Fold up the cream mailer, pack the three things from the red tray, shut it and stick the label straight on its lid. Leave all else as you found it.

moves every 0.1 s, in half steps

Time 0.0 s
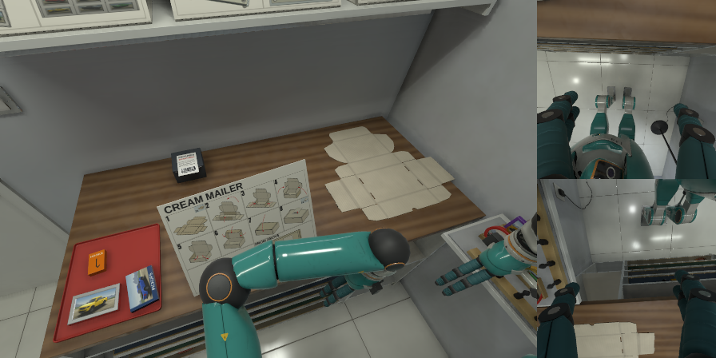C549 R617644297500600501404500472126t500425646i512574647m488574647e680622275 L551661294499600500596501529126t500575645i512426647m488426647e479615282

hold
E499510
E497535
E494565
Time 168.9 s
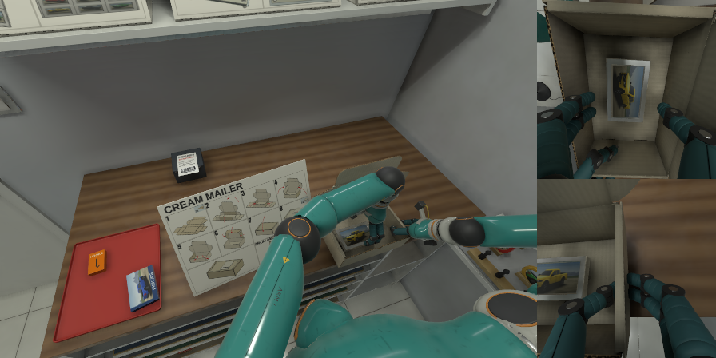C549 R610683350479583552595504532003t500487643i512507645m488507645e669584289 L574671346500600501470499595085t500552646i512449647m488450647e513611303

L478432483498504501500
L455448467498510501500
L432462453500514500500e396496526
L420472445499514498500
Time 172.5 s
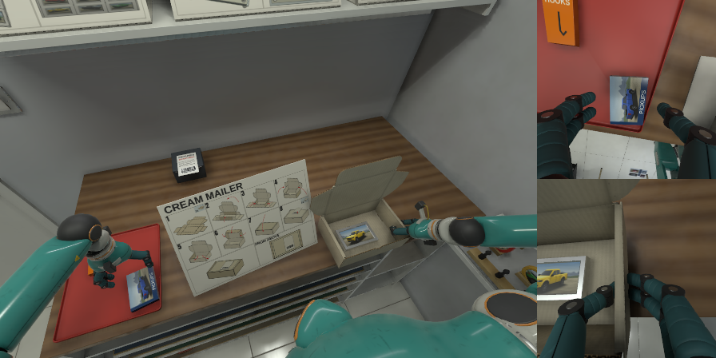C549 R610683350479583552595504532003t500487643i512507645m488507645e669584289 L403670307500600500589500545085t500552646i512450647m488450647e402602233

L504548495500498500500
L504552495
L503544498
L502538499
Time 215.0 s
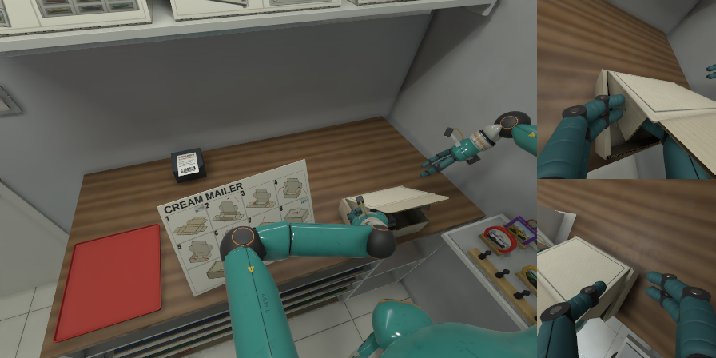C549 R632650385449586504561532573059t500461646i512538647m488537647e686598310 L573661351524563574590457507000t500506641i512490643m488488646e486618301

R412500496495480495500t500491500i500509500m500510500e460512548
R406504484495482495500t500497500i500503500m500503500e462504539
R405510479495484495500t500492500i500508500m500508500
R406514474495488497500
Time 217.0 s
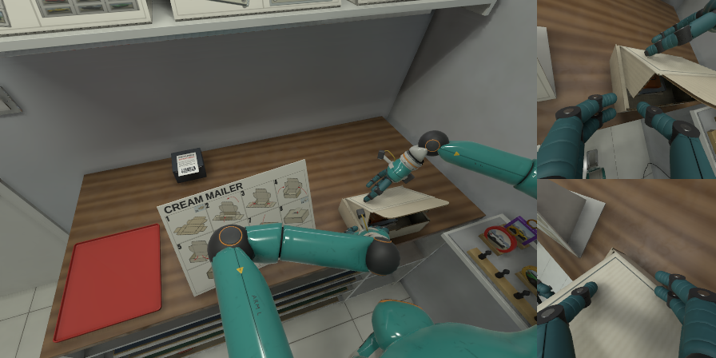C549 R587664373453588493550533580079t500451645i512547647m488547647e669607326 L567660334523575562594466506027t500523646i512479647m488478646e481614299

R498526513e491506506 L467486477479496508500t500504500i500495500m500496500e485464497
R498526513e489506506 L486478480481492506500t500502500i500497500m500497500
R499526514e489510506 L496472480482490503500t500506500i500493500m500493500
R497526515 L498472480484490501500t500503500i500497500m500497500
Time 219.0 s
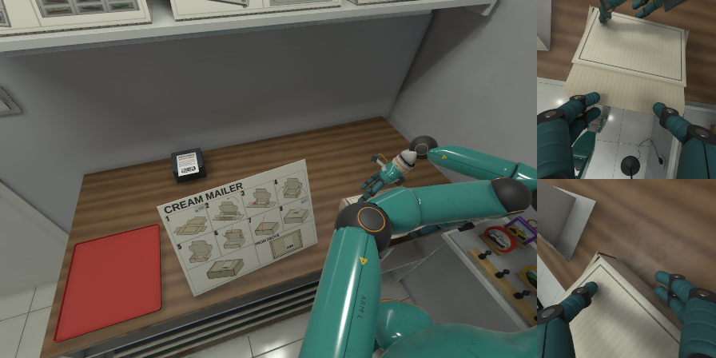C549 R586672377452587493550534580079t500451645i512547647m488547647e665611329 L606648334490595529591497541072t500546646i512456647m488456647e539594300

R502508500502500498500
hold
L498502502
L502516500500502500500
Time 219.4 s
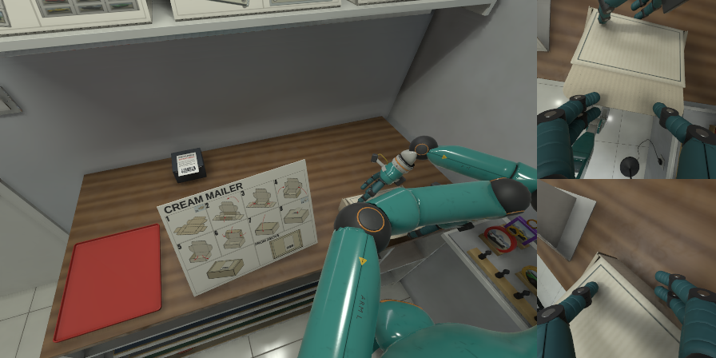C549 R586672377452587492550534580078t500452645i512547647m488547647e665611328 L606649334491595530591496540072t500546646i512456647m488456647e539594299

L504532497
R504508499504502497500 L506540497500504500500
R506508497505504495500t500506501 L504540497500504500500
R505508493505504495500 L504542497500504500500
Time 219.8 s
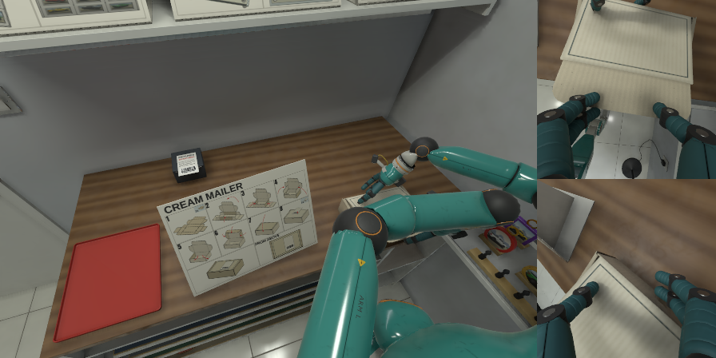C549 R586672376453588495552532579077t500453646i512547647m488547647e666611328 L607657333491595530592497538073t500546646i512456647m488455647e540598300

R505506493505504495500 L504540497
R505506495505504495500 L504542497
R505506495t500502500 L502542498
R504504497504502497500t500501500 L501542496m500501500
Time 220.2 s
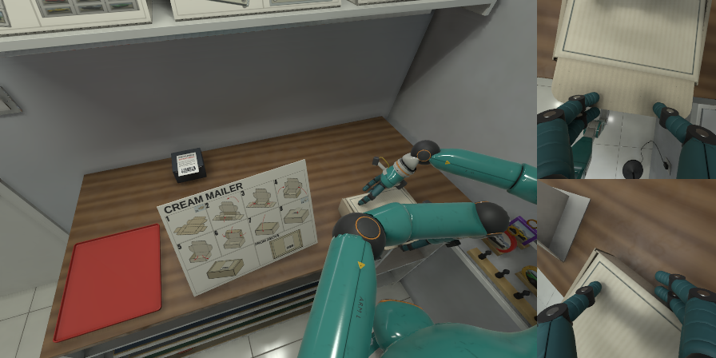C549 R587673375455589499555529579073t500457646i512547647m488547647e668610327 L608666332491595530593497537073t500546646i512455646m488455647e540603300

R502502498t500499500 L501540494500502498500
Rt500496500 L503540493m500501500
Rt500495500 L501542496
L502544498
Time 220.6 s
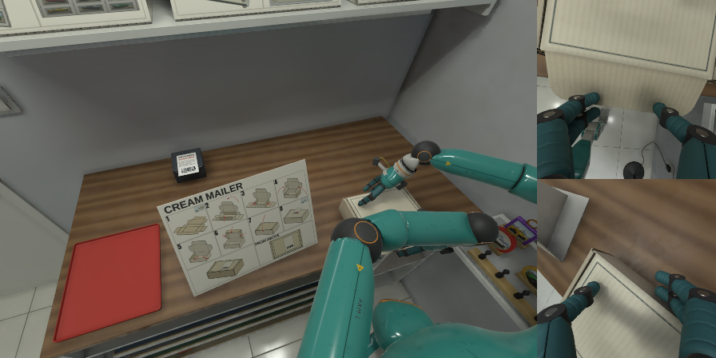C549 R587673375455589500555528579077t500453646i512547647m488548647e668609327 L608674331492595530593497537073t500546646i512456646m488456647e541607300

Rt500497500 L502548498
Rt500498499 L502548500
L500544502
L499530504
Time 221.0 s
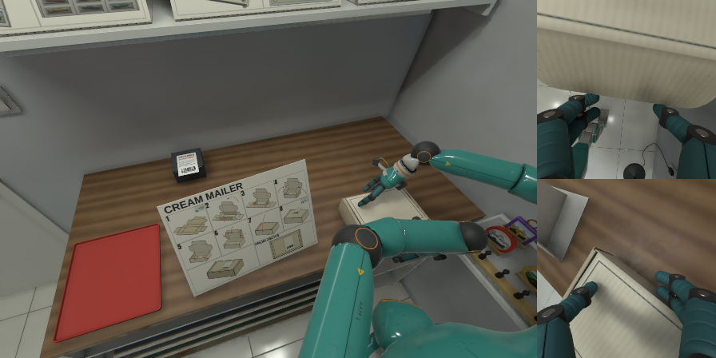C549 R587673375455589499555528579080t500451645i512547647m488549647e668610327 L608683331492595530593497537073t500546646i512455646m488456647e542612299

R500498500498500500500m500498500
R502498500496498503500t500501500m500497499 L495498515
R502498502493498505500 L491494528
R502498500491498506500m500495499 L491492530
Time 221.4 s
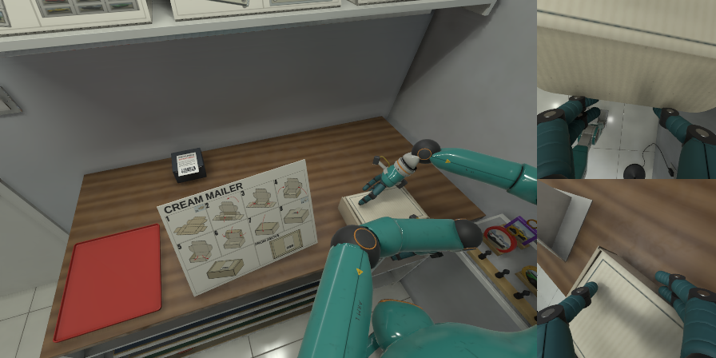C549 R587672376453588496553532579081t500452645i512547647m488553646e668610327 L608683334493595530593496536073t500546646i512456647m488456647e541613299

R504498497491498504500m500492500 L490490526
R506500497492498503500m500490500 L492490522t500499500
R506500497493500505500m500489500 L491490520
R506498497489498508500m500488500 L493480519
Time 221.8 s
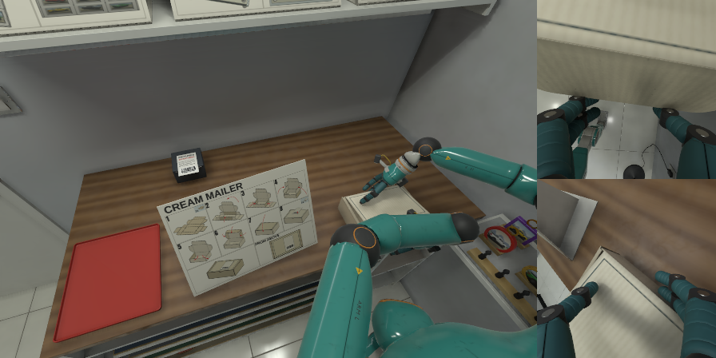C549 R587672376449585491549538578080t500452645i512547647m488551646e668612327 L607681337493595530593496536073t500545646i512456647m488456647e541612299

R506496499485496509500m500488500 L493466519i500501501
R506496501485496509500m500488500 L493464516
R506498501487496508500 L494468511i500501500
R506498499487494508500m500490500 L497470509
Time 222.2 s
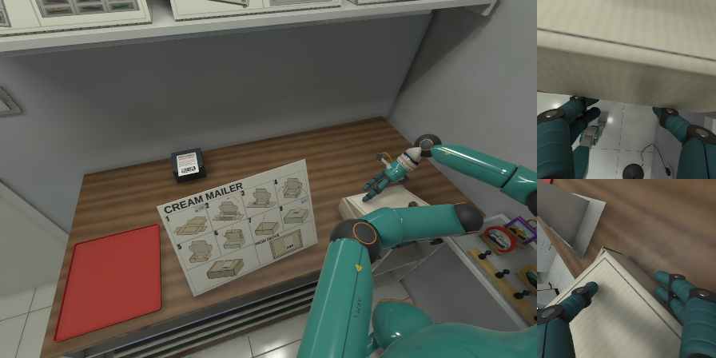C549 R588671376444580481543548576078t500452645i512547647m488547646e666614328 L606675339492595530593496536072t500545646i512456647m488456647e540609300

R506496499490494510500 L497472507
R504496499489496508500m500491500 L495472507
R504496501491496508500 L496470509t500500499
R504498501491494508500 L496470509
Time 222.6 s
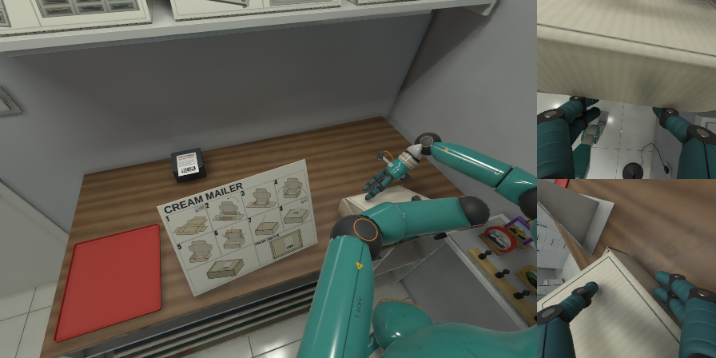C549 R589670376439575473536556574077t500452645i512547647m488545647e664617329 L606669340492595530593496536072t500545645i512456647m488456647e540605300

R504498499491494506500m500493500 L497472509
L496482513
L493490519
R500502498500502498500m500494500 L492496524t500500501
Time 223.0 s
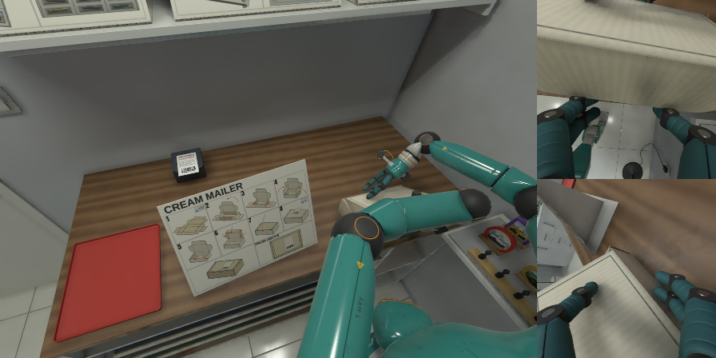C549 R589669376438573470534559573077t500452645i512547647m488545647e662618330 L605666342492595530593496536072t500545645i512456647m488456647e540603300

R500502498502502498500m500495500 L492498522
L495498515
Rm500496501 L496496509
R497506494505504493500m500497501
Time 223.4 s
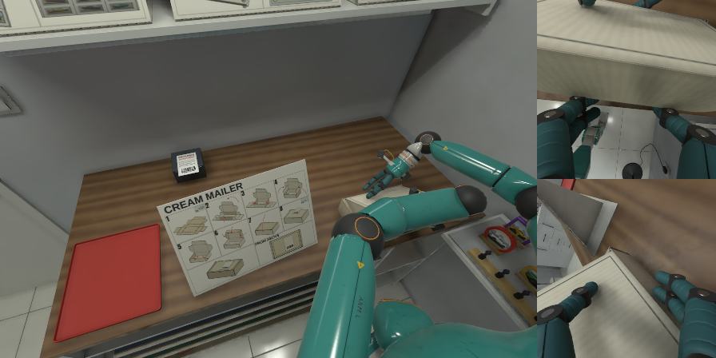C549 R589669377438573471535558573077t500451645i512547647m488545647e662618330 L605666344493595530593496536072t500545646i512456647m488456647e540604300

R494508491512508488500t500500501
R494512489516508485500m500498500
R492516489515508483500 L499498504498500500500t500501500
R492520489515508483500t500503501m500500499 L499498506496500499500i500502499
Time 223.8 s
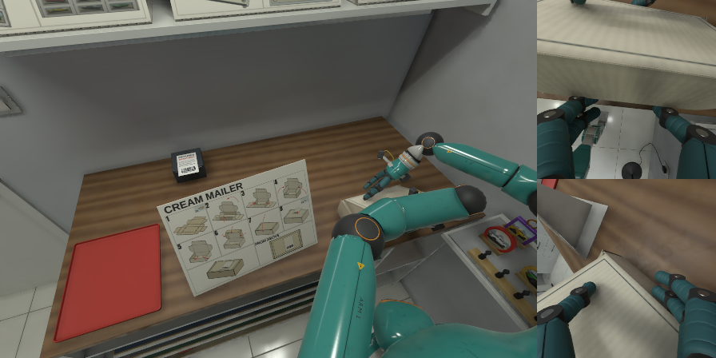C549 R588669377444581483545547576079t500449645i512547647m488543647e666614328 L605666344493596528593496537073t500545646i512455647m488456647e540604300

R492524489517506483500t500504501m500501499 L497496507496500499500
R494528487519506480500t500505501m500503499 L497494507496502501500
R493532485517504481500 L497494507496502501500
R495536485513500483500t500506501m500503500
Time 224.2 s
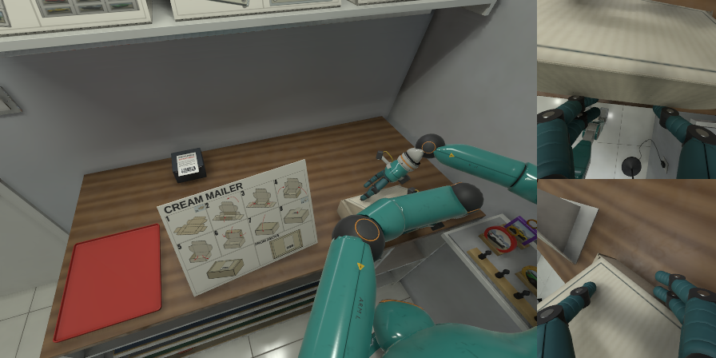C549 R587668377449586494553536577080t500449645i512547647m488546646e668610327 L605667343494597525593496538073t500546646i512455646m488456647e540605300

R498540486t500506501 L495490507i500503500
R498542488506498489500t500506501 L497486496
R497524496t500506501 L505486481
R499522496t500507501 L506486475e498498500
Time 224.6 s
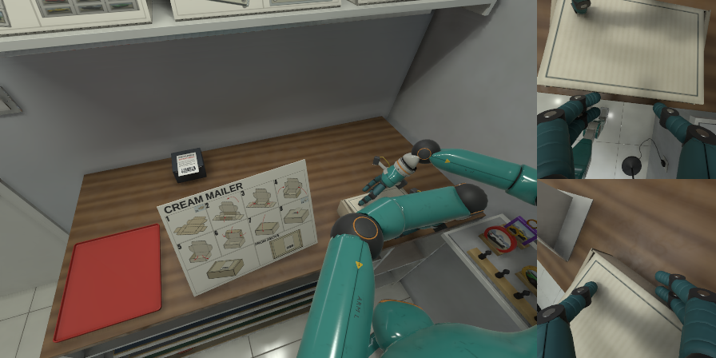C549 R587673375452588495553533578079t500451646i512547647m488548647e668611327 L605665341494596525593496537072t500546646i512457646m488456647e540604300

R502516498505500495500 L507490472i500500501
R502516498t500505500 L505494481i500499501
R502516500
R502518500501502496500m500498500 Li500499500
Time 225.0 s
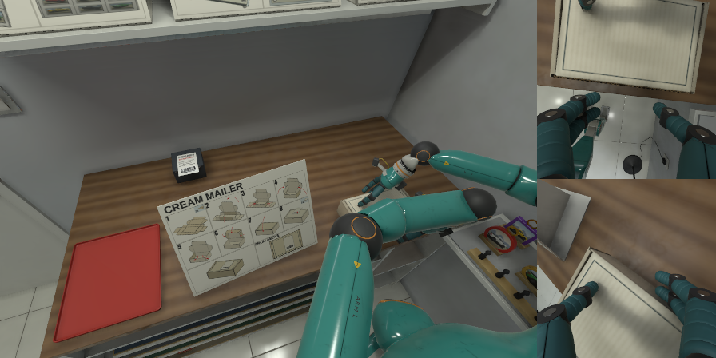C549 R587674375453588496553531579079t500451646i512547647m488548647e668612327 L606664338493596526593497537073t500546646i512456647m488456647e539604300

R502518500
Re500496502
Rt500506500m500498500
hold
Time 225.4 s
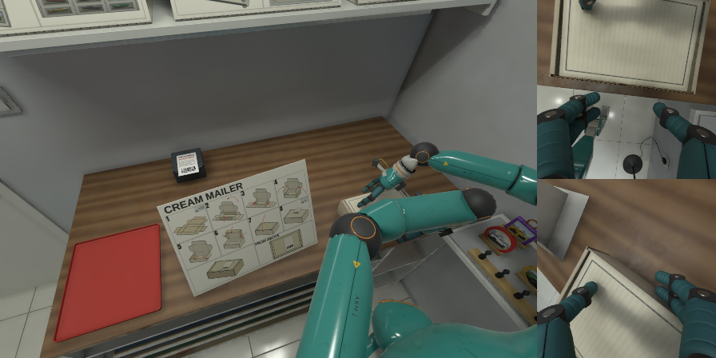C549 R587675375453588497554531578079t500451646i512547647m488548646e668611327 L606664338493596525593497537073t500546646i512456647m488456647e539604300

Rm500498500
hold
hold
R501476504t500506499 L496492509491506485500t500498500i500501500m500501500
R501444508501502496500t500507499i500497499m500499500 L491484516483512471500t500494500i500505500m500505500
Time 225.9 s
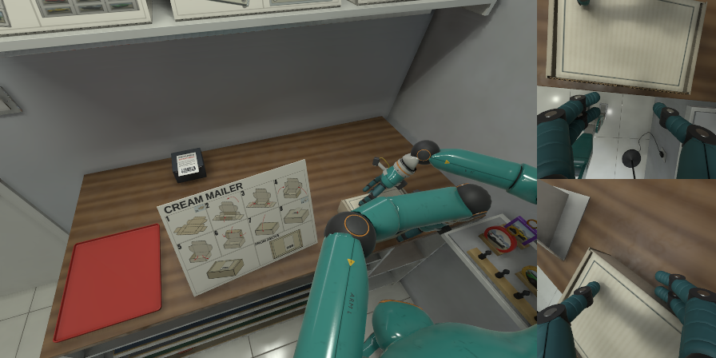C549 R587671376454589497554531578074t500456645i512547647m488547646e668610327 L606663339501598521594492534072t500545646i512456647m488456647e537604301

R514436508501510492500t500512499i500490499m500490500 L485476519481514465500t500497500i500502500m500503500
R531458503497518484500t500520497i500482498m500481498 L486474515483514462500t500490499i500508499m500508499
R545472502494522481500t500501501i500498500m500497500 L489466516485512460500t500501500i500499500m500499500
R551480503494526479500t500503500i500497500m500497500 L487460519489510459500t500501500i500499500m500499500
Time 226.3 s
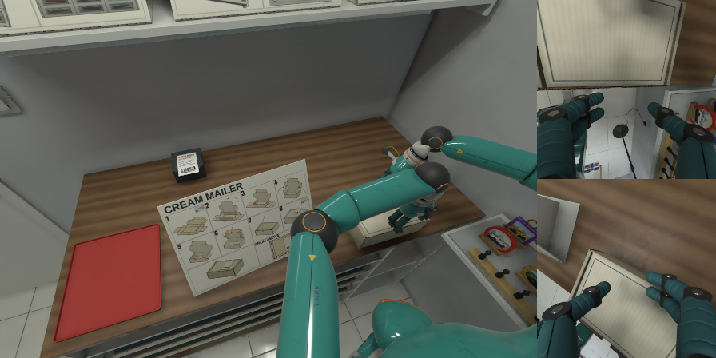C549 R595662377465594501568525569052t500467645i512536646m488536646e669603326 L604656342530595508591468528062t500539645i512460647m488461646e521609305

R554482505494526477500t500495502i500500501m500500501 L482454522492508457500i500498500
R551482503494526477500t500503500i500496500m500495500 L478448524494506456500m500501500
R551482503494526477500i500495500m500495500 L474440527498502456500i500501500m500501500
R551482503494526477500t500505500i500495500m500495500 L473436529500498457500t500499500
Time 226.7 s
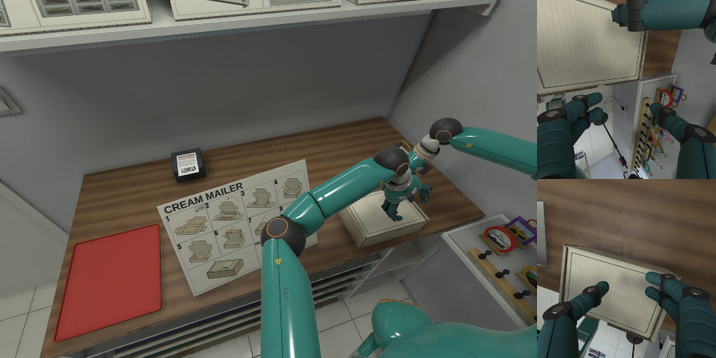C549 R607658377482598502584514553048t500468645i512533646m488533646e671598325 L599643347560580505577441526065t500541646i512460647m488460647e506615305

R551482503494526477500t500504500i500495500m500495500 L464432535505496459500t500495500i500503500m500503500
R551482503494526479500t500504500i500492500m500492500 L458430538507494458500t500498500i500502500m500502500
R552484505494526477500t500504500i500490500m500490500 L450428539509490458500t500495500i500505500m500505500
R547484504494524479500t500504500i500496500m500495500e492482501 L444426541511486459500t500499500i500501500m500501500
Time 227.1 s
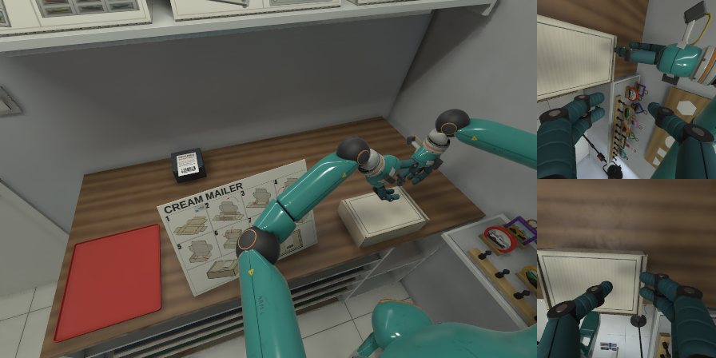C549 R618654378499600500594501535034t500473645i512524646m488524646e671595324 L590627355581558513554419525058t500538646i512463647m488463647e493621302

R529490501496516487500t500504500i500496500m500495500 L435426544512482463500t500501500
Rt500501500i500501500m500501500 L431426543512480465500t500501500i500501500m500501500
R500504500t500507498i500494498m500494498 L425434544512478467500i500501500m500501500
Rt500502500i500498500m500499500 L420434543513478469500t500499500
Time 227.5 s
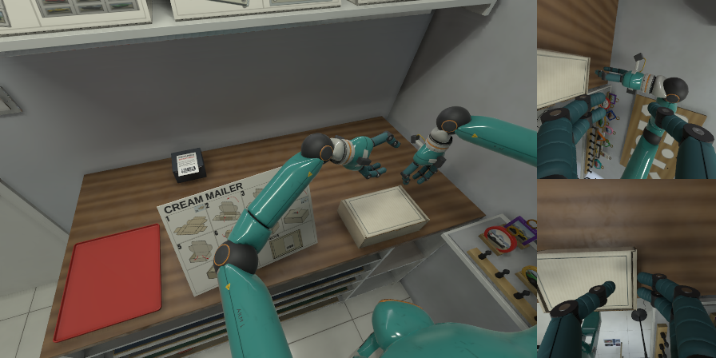C549 R621653378502600499595498530026t500478644i512521645m488521646e670593324 L575610365589534531528407523058t500538646i512463647m488464647e482625298

Rt500508498i500494499m500494499 L416438540513476473500
R500500500t500499501i500501501m500501501 L411442538514472475500
Rt500506498i500495499m500495499 L409448537513472479500t500496499i500504499m500504499
Rt500497502i500502501m500502501 L412456532511474482500t500499500i500501500m500501500e466516478
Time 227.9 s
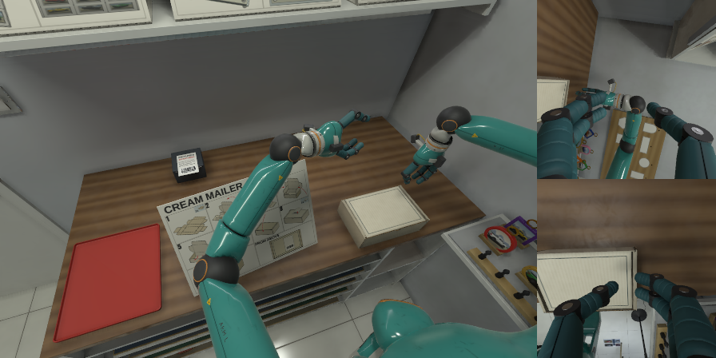C549 R621653378502600499595498530019t500482644i512518646m488518646e670593324 L556597373585515550507402517054t500536645i512465646m488465646e472628292

Rm500502501 L446472518506484489500
L483492507
hold
Rt500499500 L502502500500498500500
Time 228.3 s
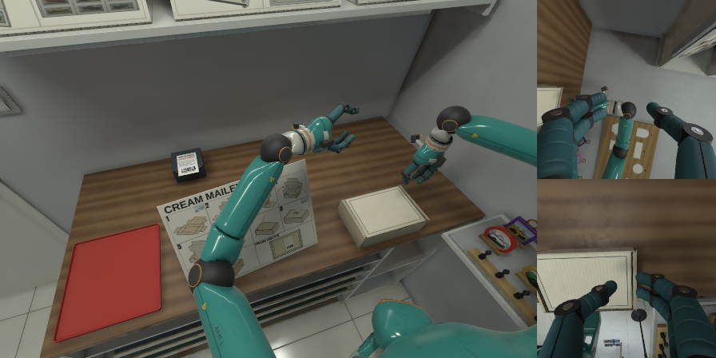C549 R621653378502600499595498530025t500478646i512521646m488521647e670593324 L551595375583511555503401515055t500537646i512465647m488465647e469630290

hold
hold
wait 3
R500500498
hold
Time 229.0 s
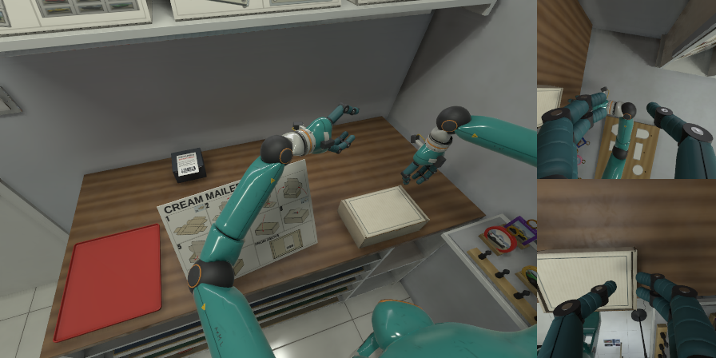C549 R621653378502600499595498530026t500478646i512521646m488521647e670593324 L551595375583511555503401515055t500537646i512465647m488465647e469630290

hold
hold
L500498500
L500496498502502500500
L497490496504502497500e493496497
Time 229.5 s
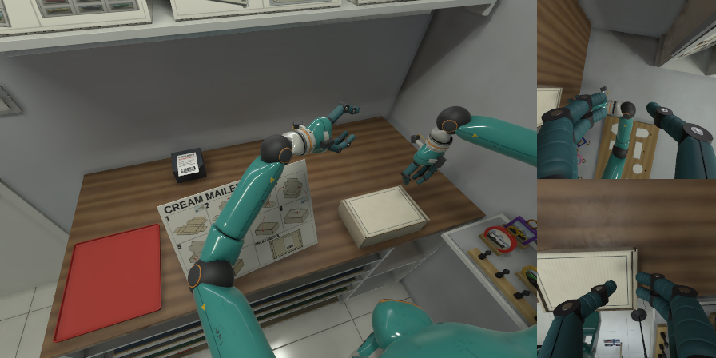C549 R621653378502600499595498530026t500478646i512521646m488521647e670593324 L551594375583510555503401514055t500537646i512465647m488465647e469630290

L493484493508502497500e484490493
L488476488509502496500e478484490
R500500500 L485472486511504494500e473482487
L481468485513504492500e469478483
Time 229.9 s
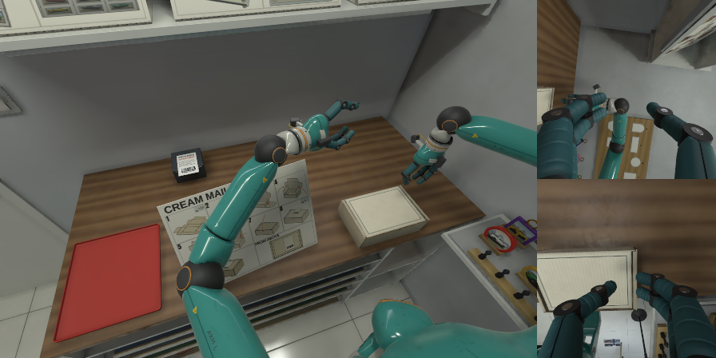C549 R621653378502600499595498530026t500478646i512521646m488521647e670593324 L548589372584503553499400507055t500537646i512465647m488465647e465627288

L475462484515500491500e464474480
L467458486516498489500e459470477
L459458487516496489500e456468471
L451454488514492487500e456464467
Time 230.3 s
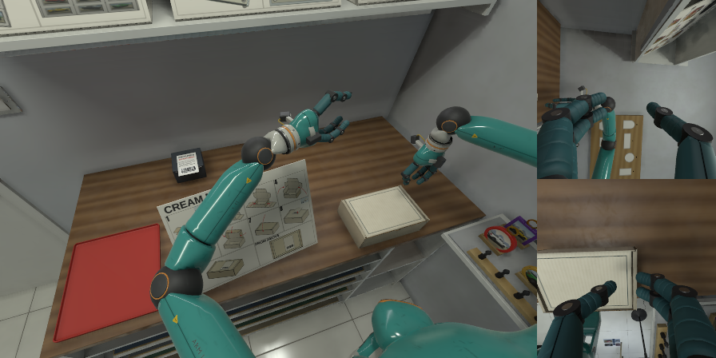C549 R621653378502600499595498530026t500478646i512521646m488521647e670593324 L541579369583490555491401495055t500537646i512465647m488465647e456620283

L440452493514486485500e456460461
L429458499512482486500e455460455
L418460505510476486500e457458451
L404470509506468487500e456458447
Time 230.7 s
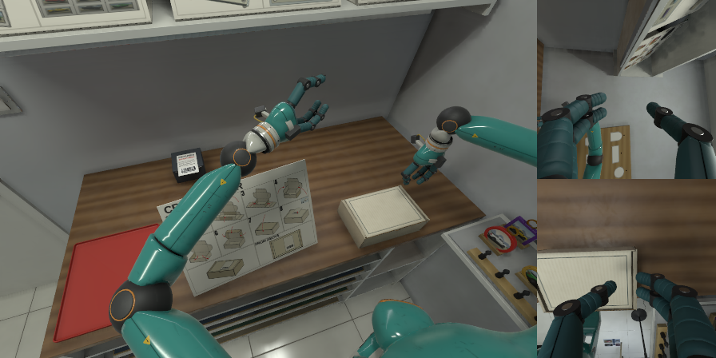C549 R621653378502600499595498530026t500478646i512521646m488521647e670593324 L524570370571477566482403485055t500537646i512465647m488465647e446611273

L390476512502462487500e459456442
L379486514498458488500e462456438
L368492510494454491500e466454435
L359508507489450494500e470456432
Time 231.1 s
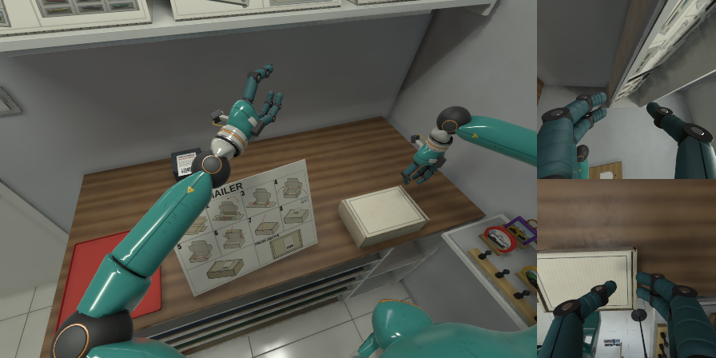C549 R621653378502600499595498530026t500478646i512521646m488521647e670593324 L496568373544474586480404481055t500537646i512465647m488465647e438601260

L352522500483448495500e475458431
L350528488481446497500e482458432
L350542478475446498500e483466428
L356552467471450499500e488468433
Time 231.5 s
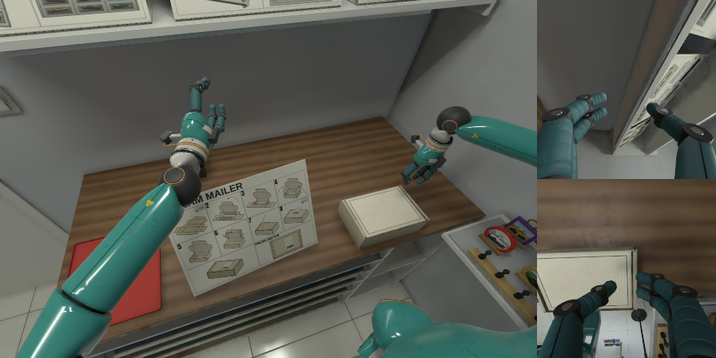C549 R621653378502600499595498530026t500478646i512521646m488521647e670593324 L462575370506489599484402490055t500537646i512465647m488465647e433593245

L364556457471452499500e493468436
L375556447469456499500e495474438
L390554441469460499500e498478443
L406556440469466497500
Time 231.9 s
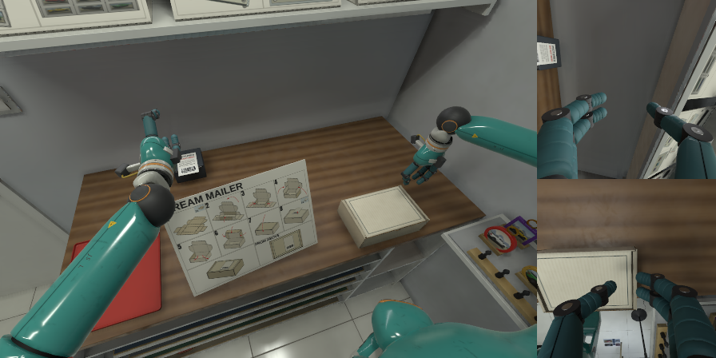C549 R621653378502600499595498530026t500478646i512521646m488521647e670593324 L435588358475511596485401507055t500537646i512465647m488465647e432588231

L421548443473470497500
L438548448475476498500
L451538454479482498500
L465526462485486497500
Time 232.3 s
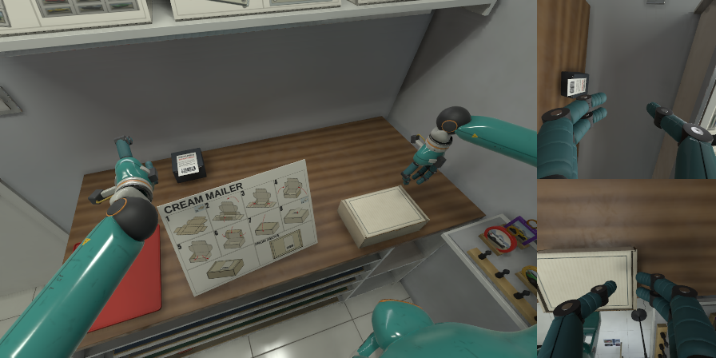C549 R621653378502600499595498530026t500478646i512521646m488521647e670593324 L422598346460527588480404520055t500537646i512465647m488465647e432585223

L479516475489490498500
L490510490
hold
hold
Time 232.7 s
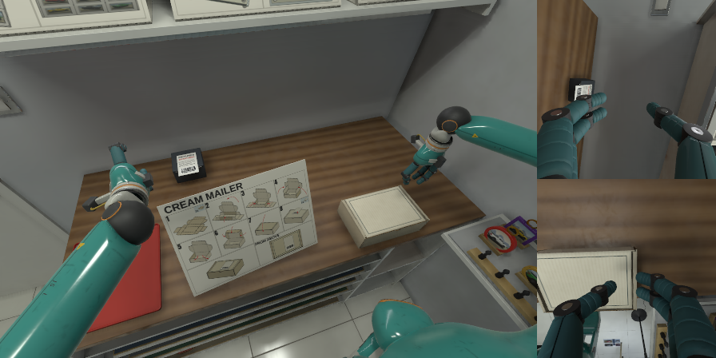C549 R621653378502600499595498530026t500478646i512521646m488521647e670593324 L420600344457530585479405523055t500537646i512465647m488465647e432585221

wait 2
B500502498
B500506494
B499511490
B499515486
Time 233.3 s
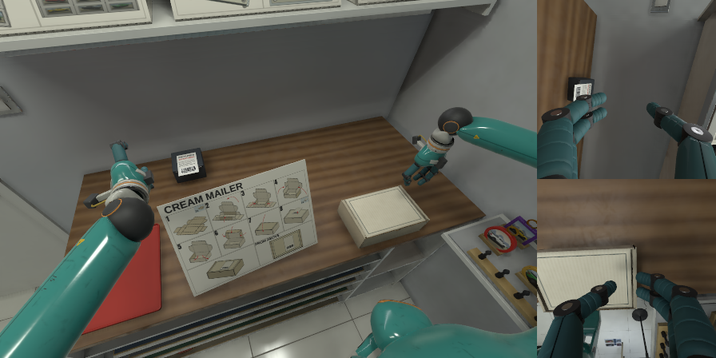C549 R621653377502600499596498529026t500478646i512521646m488521647e669593322 L420599346459530586480405523055t500537646i512465647m488465647e430585223

R498498498 B499519482
B499523478
B498527475
B498530472
